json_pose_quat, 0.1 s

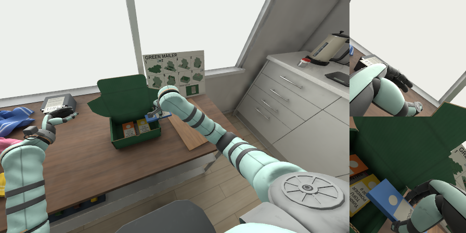R 554 -128 873, 0 0 -100, 100 8 0, 39, tips 13 13 104, 18 65 105, 3 65 105. L 629 223 930, 55 -82 -14, -83 -56 0, 30, tips 13 -18 104, 17 -61 105, 3 -61 105. Base. Head -22 39. Camera 168 -32 1314, 59 -29 -75, -36 -93 7
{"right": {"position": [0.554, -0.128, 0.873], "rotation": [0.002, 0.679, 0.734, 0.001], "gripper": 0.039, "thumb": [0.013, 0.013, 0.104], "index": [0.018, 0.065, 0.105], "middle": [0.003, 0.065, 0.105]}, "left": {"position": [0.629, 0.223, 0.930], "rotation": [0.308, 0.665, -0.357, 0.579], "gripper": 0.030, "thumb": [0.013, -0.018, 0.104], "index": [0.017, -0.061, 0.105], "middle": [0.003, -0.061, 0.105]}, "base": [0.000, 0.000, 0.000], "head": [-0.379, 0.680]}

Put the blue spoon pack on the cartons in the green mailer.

{"right": {"position": [0.558, -0.066, 0.873], "rotation": [0.000, 0.689, 0.725, -0.001], "gripper": 0.025, "thumb": [0.014, 0.029, 0.101], "index": [0.017, 0.054, 0.103], "middle": [0.003, 0.058, 0.103]}, "left": {"middle": [0.004, -0.061, 0.105]}}
